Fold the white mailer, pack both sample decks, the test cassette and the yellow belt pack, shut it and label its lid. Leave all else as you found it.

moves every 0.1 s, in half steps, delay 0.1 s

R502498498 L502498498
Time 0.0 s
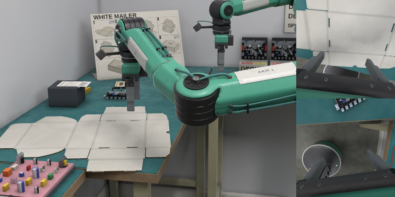C517 R566607713499600499511501599110e649541755 L487610601501600500510500599110e527583522

B505500506
B515499520
B526499535
B530499541
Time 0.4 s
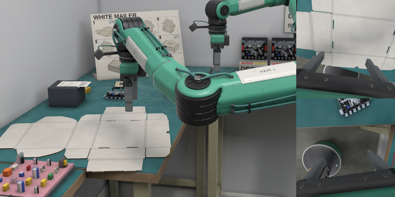C517 R555606710499600499505501600110e634541756 L482609593500600499505501600110e526583517

B524500532
B512500517
hold
hold
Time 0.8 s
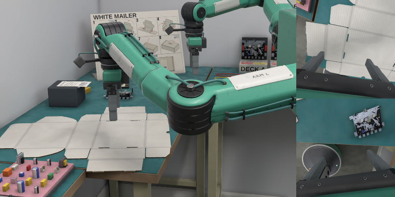C517 R542606704499600499500501600110e619541755 L477609584501600500499500600110e525583510

hold
hold
hold
hold
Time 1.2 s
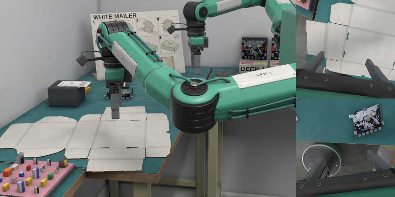C517 R541607704500600499500501600110e619541755 L476610584501600500499500600110e525583510

hold
hold
hold
hold
hold
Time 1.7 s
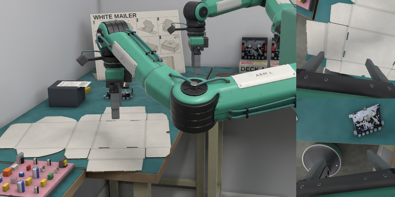C517 R541607704499600499500501600110e619541755 L476610584501600500499500600110e525583510

R500498500
R498498504498504502500
R493500507494506503500e505522507
R489502511492508503500e503532508
R485504513492508503500e501538510
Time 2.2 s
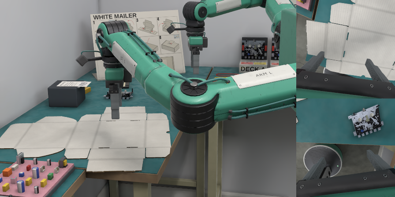C517 R540607706498600496502504600110e620544756 L476610584501600500499500600110e525583510

R481506514492510503500e497542510
R476508516487512505500e499550510
R474510516485512505500e495560510
R469512513485512505500e491572511
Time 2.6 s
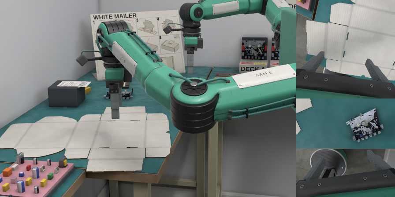C517 R534609709494599487511514598110e621553758 L476610584501600500499500600110e525583510

R463516510484512502500e479574508
R457518506484510502500e471576505
R454522499482510502500e466582503
R449522491482508502500e456584500
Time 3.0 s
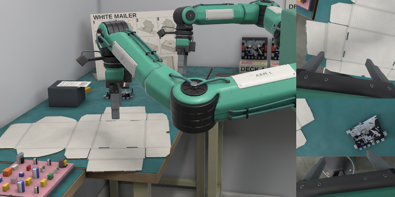C517 R527612711492597477517524596110e616568759 L476610584501600500499500600110e525583510

R441522484484506502500e442578492
R432518475484504502500e433570487
R429518465486502501500e425562483
R428516457488498499500e414554476
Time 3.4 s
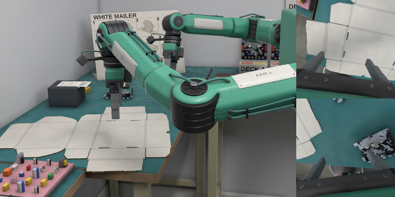C517 R513617708490593465521537591110e604582757 L476610584501600500499500600110e525583510

R424510450490496499500e408542471
R423504444492494499500e405530467
R422500438496492500500e399520460
R422494434500492500500e398506456
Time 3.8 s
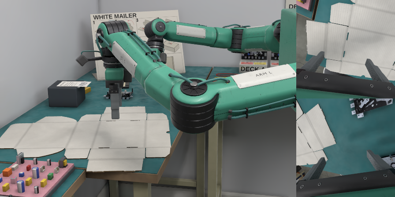C517 R497619698493590458518543589110e584589751 L476610584501600500499500600110e525583510

R424488434504492500500e398490452
R426482434508490501500e401480448
R430478437512490501500e405472444
R433476441516490502500e409464441
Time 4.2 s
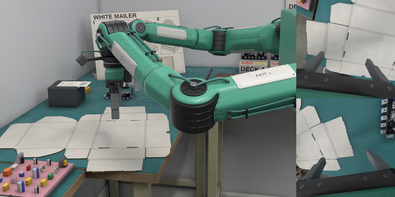C517 R481617684497592461512539591110e564585740 L476610584501600500499500600110e525583510

R435474445518490502500e414456437
R436476452520490500500e420450434
R442480460522492500500e426448432
R445482468524494502500e438450436
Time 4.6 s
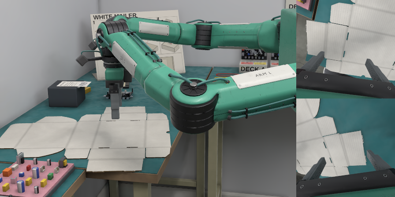C517 R467613674500596473505527596110e548575728 L476610584501600500499500600110e525583510

R450486477524494502500e444456438
R457490486522496500500e454460439
R463492492520496500500e463464446
R470490497518496502500e468470453
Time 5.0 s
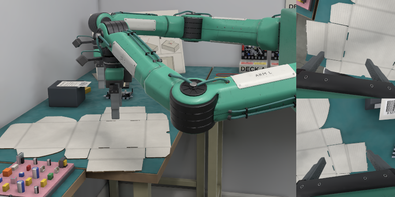C517 R456610670501599489502511599110e538566716 L476610584501600500499500600110e525583510

R478490500516498502500e474480459
R484492500512500501500e481484468
R490494499508500501500
hold
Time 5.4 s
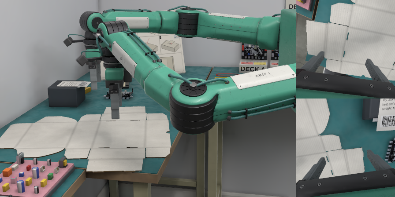C517 R452609670500600499501501600110e535562711 L476610584501600500499500600110e525583510

hold
R502498500
hold
hold
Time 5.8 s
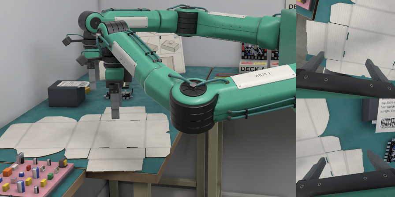C517 R451609670500600500500500600110e535562710 L476610584501600500499500600110e525583510

hold
hold
R504496496
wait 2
R504496498
hold
R502498498500500500473 L500500496500500500473
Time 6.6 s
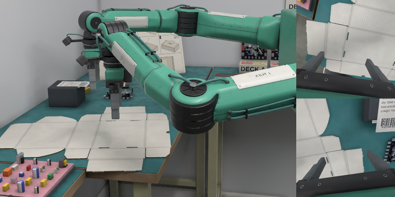C517 R452609669500600500500500600110e535562711 L476610584501600500499500600110e525583510

R502508498 L482508478e501484488
R502522498502500500460 L460520456500500500460e502468476
R502528500 L445526442500500502472e505474474
R502528498500498500465 L443528442502502502465
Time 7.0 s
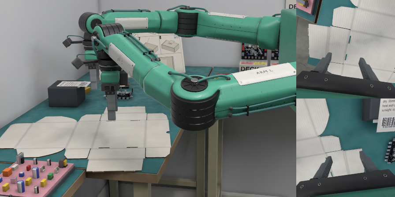C517 R451612670500600500500500600056e535563710 L470613578501600499499501600055e525579506

R504528498 L443528442
R504530498500500500465 L445528442500500500466
R502528500 L445526442
R502526500 L447526445500500502500
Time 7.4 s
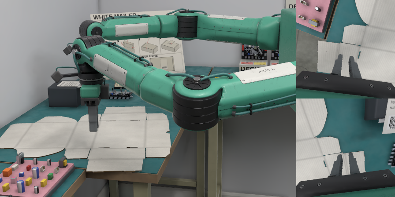C517 R452619669500600500500500600000e535567711 L457620565501600500500500600000e526580505

R502516500 L465516462
R502504498 L489506485
hold
hold
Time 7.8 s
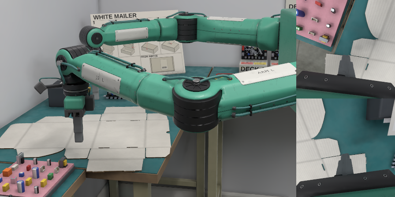C517 R451622670500600500500500600000e535568711 L452622560500600500500500600000e526580505

hold
hold
L502496500
hold
hold
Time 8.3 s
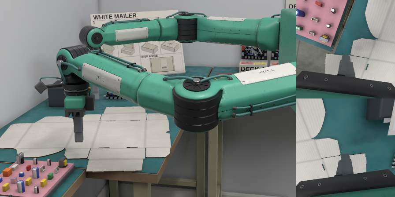C517 R451622669500600500500500600000e535568711 L452622560500600500500500600000e526580505

hold
R504522498500500502500 L502524498
R506546499 L502550498
R508556499 L502564500500502500500
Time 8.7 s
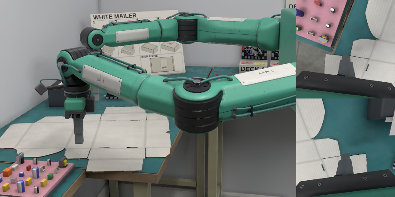C517 R452626669500600500500500600000e535570712 L452627560500600500500500600000e526583505

R506546497 L502556500e504526504
R504534496 L504542500e502516504
R506524499 L504530498
R510510499 L510514499
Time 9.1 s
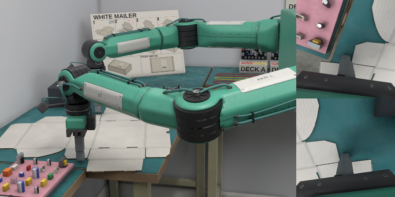C517 R453635669500600500500500600000e536574712 L452637561500600500501500600000e527587504

R516502500 L516504498
R526500501e505496511 L528502499
R534500499 L534502499
R538500500 L538502500
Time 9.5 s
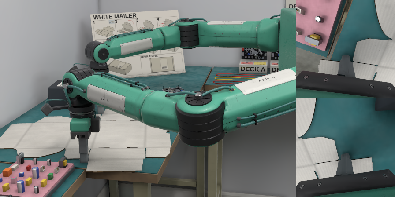C517 R458635669499600500500500600000e538573716 L458637561500600500501500600000e529588501

R534492497500500498514 L536494500
R525458490500500498508 L530460501
R516424477500500500532 L529424509501500506500
R521434450 L556430526500500516500
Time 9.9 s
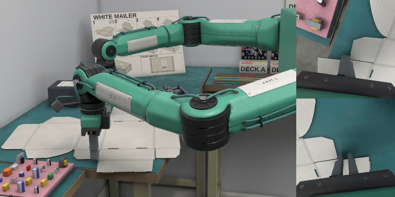C517 R462628667500600500500500600009e540571719 L463630561498600500501500600000e530586496

R531474425500500500540e482488476 L591470537500500522500
R539498409500500500527e479496470 L606494545501500526500e522514458
R539502407500500500534e477500466 L608498545501500526500e517512470
R541502406e475504463 L610498547501500526500e512514483
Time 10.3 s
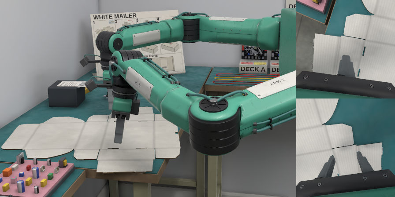C517 R469625650499600500500500600079e537569714 L483626570480598500501500600000e534587488

R541502408500500500531e476504459 L608498549501500526500e507516493
R541504408e476504457 L608498549501500526500e499514508
R538504415e476506457 L608498547500500524500
R525502446e483506470 L608498547499500526500
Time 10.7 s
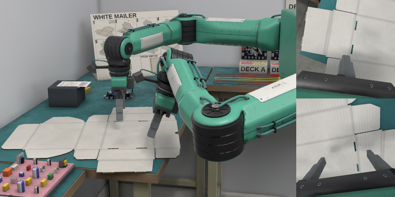C517 R477626631500600501500499600110e532569706 L505625580461592500501500600000e534590489

R510500481e493502487 L606498547499500526500e475496546
L608496549501500526500e462450561
L602496544500500524500e454420576
L564498524499500514500e470440555
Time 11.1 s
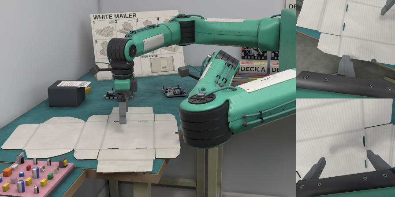C517 R478626629500600501500499600110e531569704 L528625590443582500501500600000e527582502

L523500508500500504500e490476521
R502498498
hold
hold
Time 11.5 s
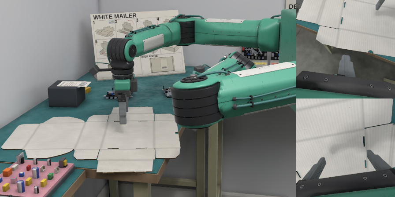C517 R478626629500600501500499600110e531569704 L529625590443582500501500600000e526579505

hold
hold
R502498500
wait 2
R502498500
hold
R500512498 L496514498
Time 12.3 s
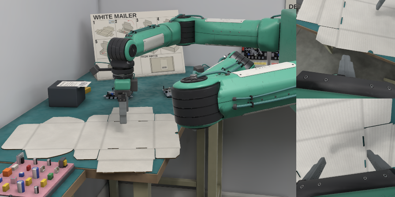C517 R478626629500600501500499600110e532569705 L529625590443582500501500600000e526579505

R501536494 L484544494
R501546494498500500500 L475564491
R500538496 L473566493e512530481
R502526498500500500500 L474552495
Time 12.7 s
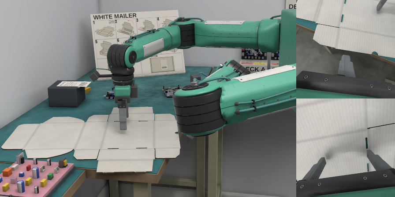C517 R478633628500600500500500600110e531574704 L525635589443582500500500600000e528585501

R504520498 L478530498
R504522500 L480504498
L484476500
L486458501
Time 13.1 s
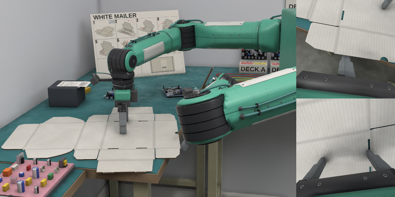C517 R478634628499600499500501600109e531574704 L521640589443582500501500600000e528585500

R504522500 L478448500
L468446503e497460494
L461448508
L456454516
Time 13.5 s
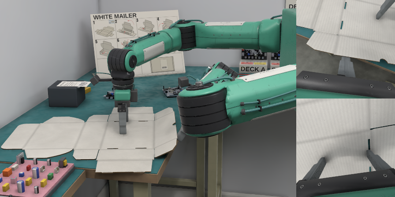C517 R477634628499600499501501600109e531574704 L517630589443582500501500600000e528579499

L455458526
L451464529500500500500
L445472529500500498500
L440486522501500494500
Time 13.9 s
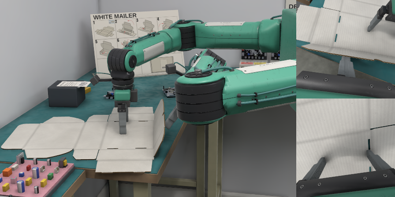C517 R477634628499600499501501600109e531574704 L508623594444583500500500600000e526575503

L436498518501500492500e495490510
Re498506496 L439510512501500492500e497498510
L441524508501500494500
L449534507
